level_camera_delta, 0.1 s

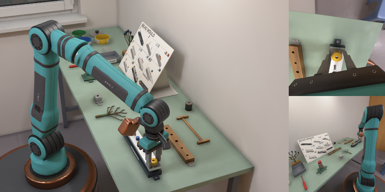R 48 984 1132, 0 100 1, -74 0 -67, 39. Camera 1050, 1 52 85, 100 -1 0

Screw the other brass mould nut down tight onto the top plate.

R499500501500523500489
